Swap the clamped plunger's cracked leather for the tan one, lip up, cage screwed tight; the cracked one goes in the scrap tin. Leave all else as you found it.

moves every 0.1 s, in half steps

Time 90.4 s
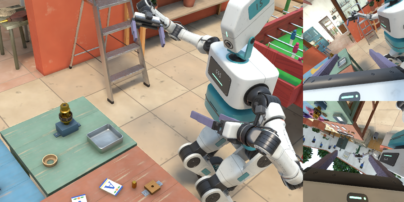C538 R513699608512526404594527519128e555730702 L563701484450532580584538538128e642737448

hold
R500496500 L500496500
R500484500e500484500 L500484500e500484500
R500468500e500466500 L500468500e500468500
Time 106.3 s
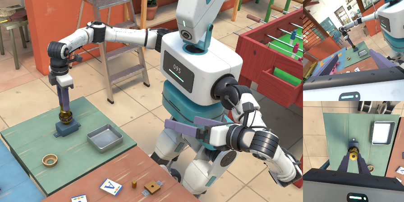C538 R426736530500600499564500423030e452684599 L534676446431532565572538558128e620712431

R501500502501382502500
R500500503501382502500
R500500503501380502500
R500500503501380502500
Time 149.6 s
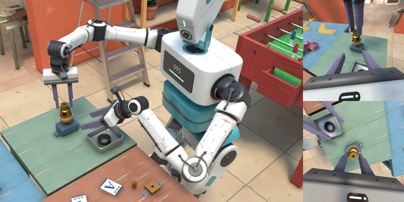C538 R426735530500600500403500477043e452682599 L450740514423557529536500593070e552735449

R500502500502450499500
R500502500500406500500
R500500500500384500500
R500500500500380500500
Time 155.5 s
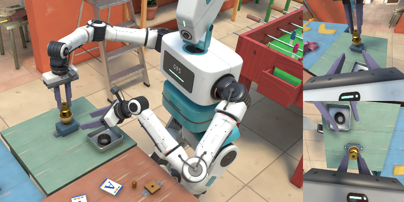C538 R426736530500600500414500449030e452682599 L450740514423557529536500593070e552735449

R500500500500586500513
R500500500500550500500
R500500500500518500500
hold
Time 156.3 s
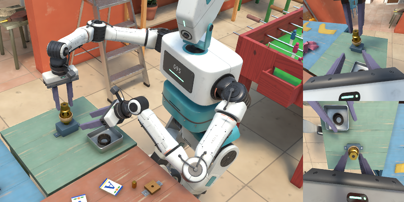C538 R426736530500600500423500436043e452682599 L450740514423557529536500593070e552735449

R500500500500380500500
R500500500500380500500
R500500500500380500500
R500500500500382500500
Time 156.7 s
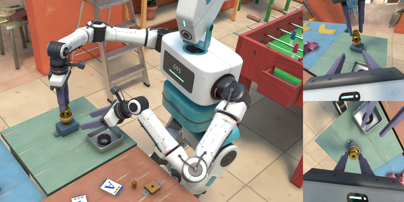C538 R426736530500600500502500400043e452683598 L450740514423557529536500593070e552735449

R500500500500382500500
R500500500500380500500
R500500500500380500500
R500500500500380500500
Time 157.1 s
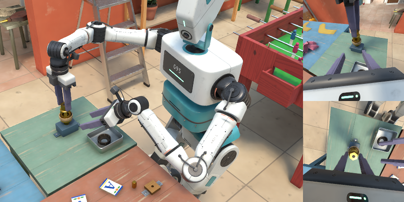C538 R426736530500600500579500439043e452684598 L450740514423557529536500593070e552735449

R500500500500380500500
R500500500500382500500
R500500500500382500500
R500500500502380499500
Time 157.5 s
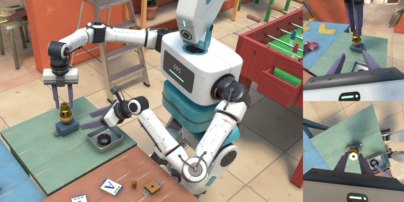C538 R426736530500600500597500523043e452684598 L450740514423557529536500593070e552735449

R500500500502380499500
R500500500499380498500
R500500500499380498500
R500500500500382500500
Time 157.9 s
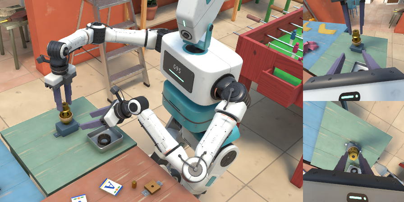C538 R426736530500600500542500591043e452685598 L450740514423557529536500593070e552735449

R500500500500382500500
R500500500500380500500
R500500500500382500500e500496500
R500500500500396500500
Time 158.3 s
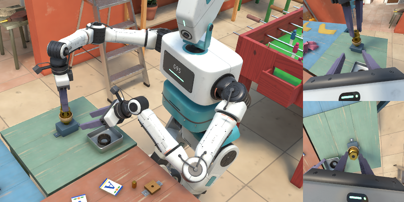C538 R426736530500600500458500591043e452685598 L450740514423557529536500593070e552734449

R500500500500414500460
R500500500500450500460
R500500500500482500460
hold
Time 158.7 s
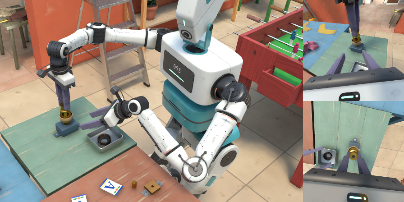C538 R426736530500600500432500573030e452685598 L450740514423557529536500593070e552734449

R500500500501500502470
hold
hold
hold
R500500500500550500500
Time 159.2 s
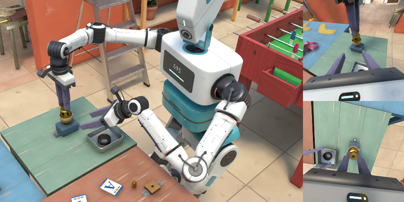C538 R426736530500600500435500576030e452685598 L450740514423557529536500593070e552734449

R500500500500600500500
R500500500500618500500
R500500500500620500500
R500500500500620500500
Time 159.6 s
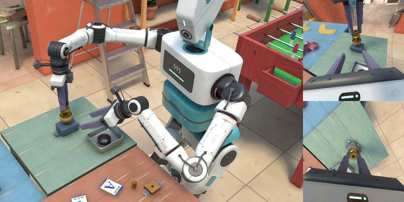C538 R426736530500600500517500599030e452685598 L450740514423557529536500593070e552734449

R500500500500620500500
R500500500500620500500e501492502
R500500500500620500500
R500500500500620500500
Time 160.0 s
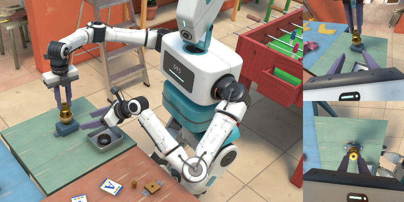C538 R426736530500600500588500548030e452684599 L450740514423557529536500593070e552735449

R500500500500620500500
R500500500500620500500
R500500500500620500500
R500500500500618500500
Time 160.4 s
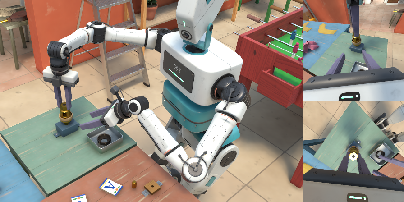C538 R426736530500600500592500462030e452684599 L450740514423557529536500593070e552735449

R500500500500618500500
R500500500500620500500
R500500500500620500500
R500500500500620500500
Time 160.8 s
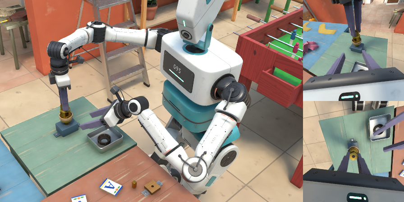C538 R426736530500600500528500404030e452683599 L450740514423557529536500593070e552735449

R500500500500620500500
R500500500500620500500
R500500500500620500500e501490502
R500500500500620500500
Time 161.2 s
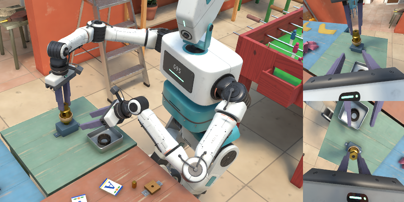C538 R426736530500600500443500418030e452683599 L450740514423557529536500593070e552735449

R500500500500616500500
R500500500500604500500
R500500500500586500513
R500500500500550500500
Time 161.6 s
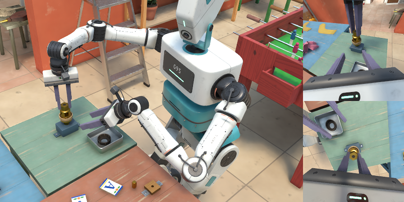C538 R426736530500600500403500475030e452682599 L450740514423557529536500593070e552735449

R500500500500518500500
hold
R500500500500492500500
R500500500500450500500
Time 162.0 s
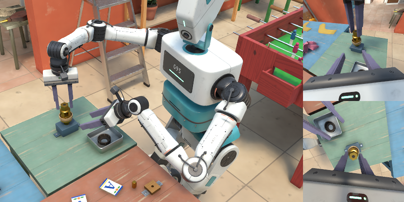C538 R426736530500600500404500472043e452682599 L450740514423557529536500593070e552735449

R500500500500404500500
R500502500500384500500
R500500500500382500500
R500500500500380500500
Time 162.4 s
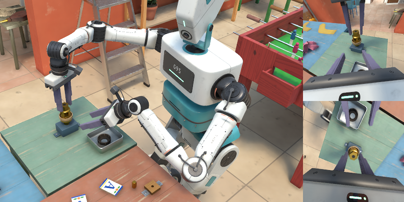C538 R426736530500600500458500409043e452683599 L450740514423557529536500593070e552735449

R500500500500380500500
R500500500500380500500
R500500500500380500500
R500500500500382500500
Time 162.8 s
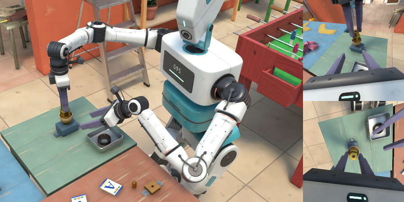C538 R426736530500600501545500411043e452683598 L450740514423557529536500593070e552735449

R500500500500382500500
R500500500500380500500
R500500500500380500500
R500500500500380500500
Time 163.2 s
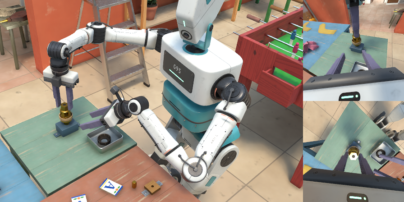C538 R426736530500600500598500479043e452684598 L450740514423557529536500593070e552735449

R500500500500380500500
R500500500499382498500
R500500500499382498500
R500500500500380500500
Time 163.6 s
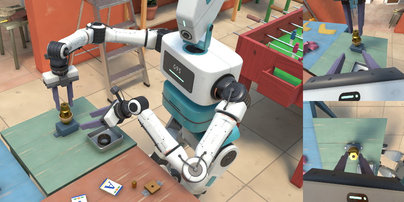C538 R426736530500600500578500563043e452685598 L450740514423557529536500593070e552735449

R500500500500380500500
R500500500500380500500
R500500500500380500500
R500500500501380502500
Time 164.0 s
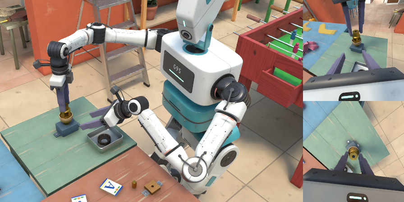C538 R426736530500600500499500600043e452685598 L450740514423557529536500593070e552735449

R500500500501384502500e501494502
R500500500502396499500
R500500500502414499460
R500500500500450500460
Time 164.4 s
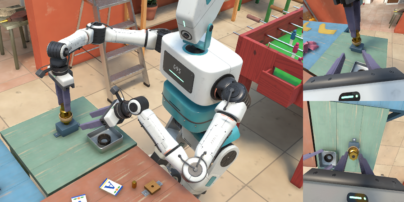C538 R426736530500600501434500575043e452684598 L450740514423557529536500593070e552735449

R500500500500482500460
R500500500500498500500
R500500500500502500460
hold
hold
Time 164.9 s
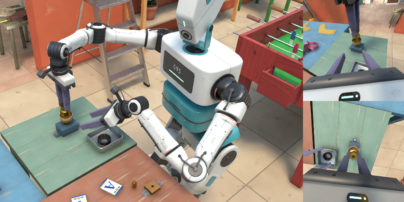C538 R426736530500600500432500574030e452685598 L450740514423557529536500593070e552735449

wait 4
R498500501
hold
hold
R498502501500548500500
R498502501500598500500
R498502501500618500500
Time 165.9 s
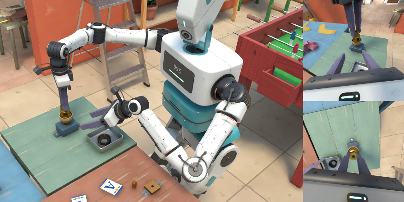C538 R426736530500600500472500596030e452685598 L450740514423557529536500593070e552735449

R498502501500620500500
R498502501501622502500
R498502501501622502500
R498502501501620502500
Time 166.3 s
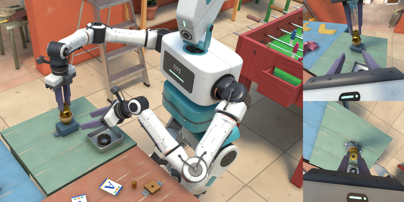C538 R426736530501600500558500581030e452685598 L450740514423557529536500593070e552735449

R498502501501618502500
R498502501501618502500
R498502501501620502500
R498502501501620502500e500494500
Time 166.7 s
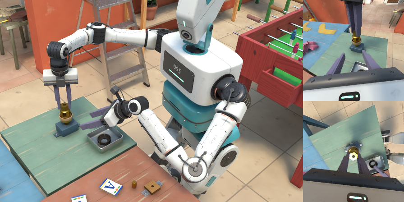C538 R426736530500600500600500506030e452685598 L450740514423557529536500593070e552735449

R498502501501620502500
R498502501501620502500
R498502501503620500500
R498502501502618499500
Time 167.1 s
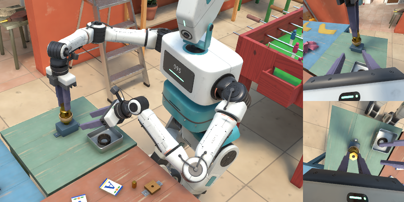C538 R426736530500600500567500426030e452684599 L450740514423557529536500593070e552734449

R498502501500618500500
R498502501501620502500
R498502501500620500500e500492500
R498502501500620500500
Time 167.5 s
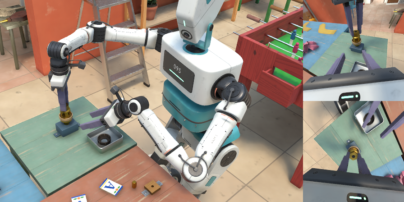C538 R426736530500600500484500401030e452683599 L450740514423557529536500593070e552734449

R498502501500620500500
R498502501500620500500
R498500501500616500500
R498500501500604500500
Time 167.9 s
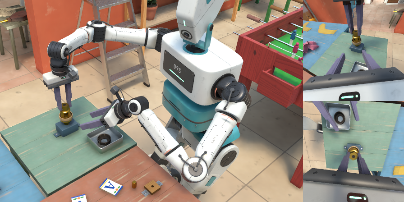C538 R426736530500600500414500448030e452683599 L450740514423557529536500593070e552734449

R498500501500586500513
R498500501500552500500
hold
hold
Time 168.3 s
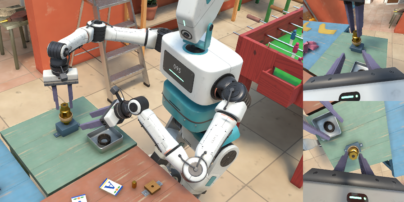C538 R426736530500600500402500478043e452683599 L450740514423557529536500593070e552734449

R502500499500490500500
R502500499500450500500
R502500499502406499500
R500500500502384499500
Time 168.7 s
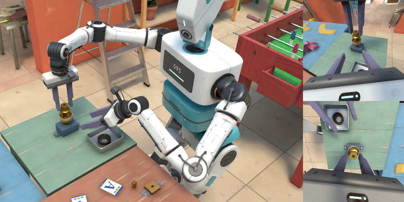C538 R426736530500600501423501436043e452683599 L450740514423557529536500593070e552734449

R500500500500380500500
R500500500500380500500
R500500500500380500500
R500500500499380498500
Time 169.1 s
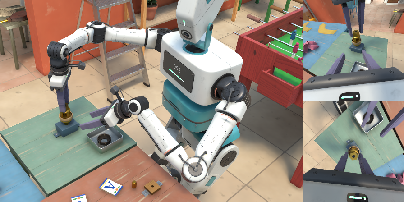C538 R426736530500600501503501400043e452683598 L450740514423557529536500593070e552734449

R500500500499382498500
R500500500500382500500
R500500500500380500500
R500500500500380500500
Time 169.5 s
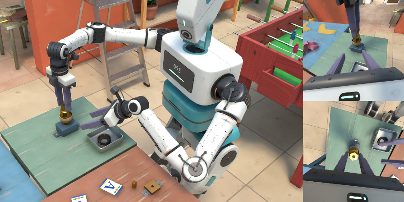C538 R426736530500600500579500439043e452684598 L450740514423557529536500593070e552734449

R500500500500380500500
R500500500500380500500
R500500500500382500500
R500500500500382500500
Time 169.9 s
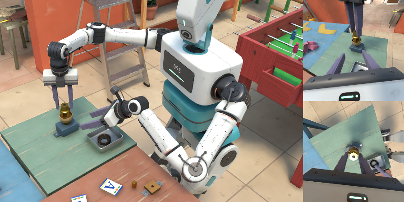C538 R426736530500600500597500524043e452685599 L450740514423557529536500593070e552734449

R500500500500380500500
R500500500500380500500
R500500500502380499500
R500500500502380499500
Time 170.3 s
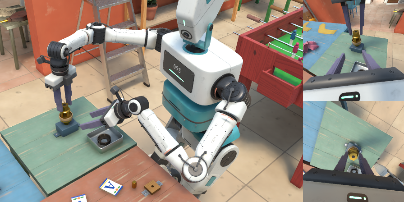C538 R426736530500600500542500591043e452685598 L450740514423557529536500593070e552734449

R500502500500380500500
R500502500500382500500
R500500500500384500500
R500500500502396499500
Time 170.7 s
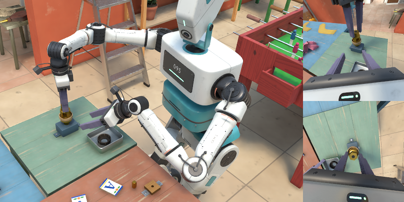C538 R426736530500600500457500590043e452685599 L450740514423557529536500593070e552734449

R500500500502414499460
R500500500500450500460
R500500500500482500460
R500500500500498500467
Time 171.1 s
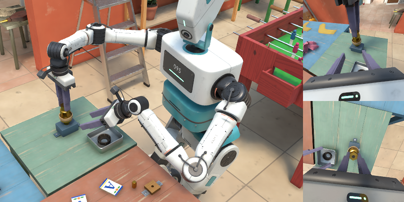C538 R426737530500600500432500573030e452686598 L450740514423557529536500593070e552734449

hold
hold
R498500501500550500500e501492502
R498500501500598500500
R498500501500616500500
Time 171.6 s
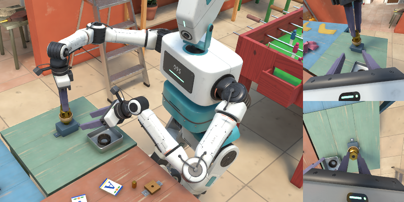C538 R426737530500600500471500596030e452685598 L450740514423557529536500593070e552735449

R498500501500618500500
R498500501501620502500
R498500501501620502500
R498500501501618502500
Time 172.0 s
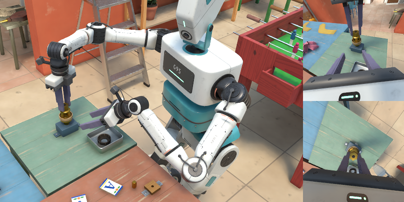C538 R426737530500600500556500583030e452685598 L450740514423557529536500593070e551735449

R498500501501618502500
R498500501501618502500
R498500501501618502500
R498500501501618502500
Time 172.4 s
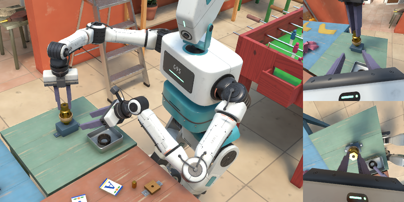C538 R426737530500600500600500509030e452685599 L450740514423557529536500593070e552735449

R498500501500618500500
R498500501500618500500
R498500501500618500500
R498500501502618499500e502488499
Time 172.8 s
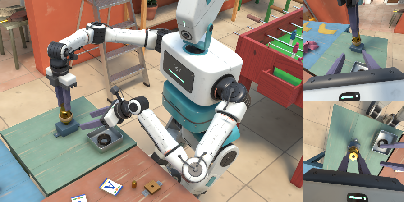C538 R426737530500600500570500429030e452685599 L450740514423557529536500593070e552735449

R498500501502618499500
R498500501500618500500
R498500501500616500500
R498500501500602500500
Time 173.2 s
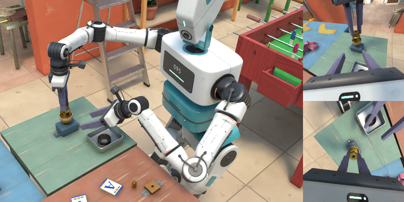C538 R426737530500600500492500400030e452683599 L450740514423557529536500593070e552735449

R498500501500586500500
R498500501500568500500
R498500501500552500500
R498500501500540500500
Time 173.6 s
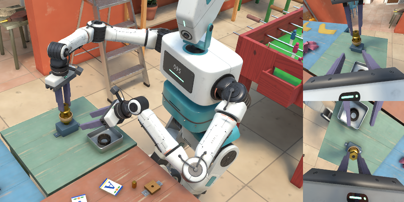C538 R426737530500600500448500415030e452683599 L450740514423557529536500593070e552735449

R498500501500532500500
R498500501500526500500
R498500501500524500500
R498500501500520500500
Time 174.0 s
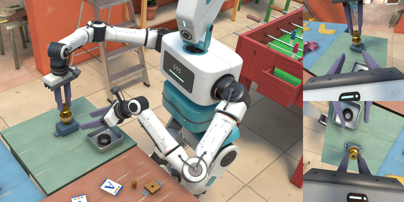C538 R426737530500600500436500423031e452683599 L450740514423557529536500593070e552735449

R500500500500514500500
R500500500500512500500
hold
R500500500500510500500
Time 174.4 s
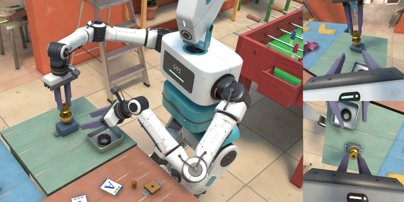C538 R426737530500600500433500426031e452683599 L450740514423557529536500593070e552735449

R500500500500512500500
hold
hold
R500500500500506500539
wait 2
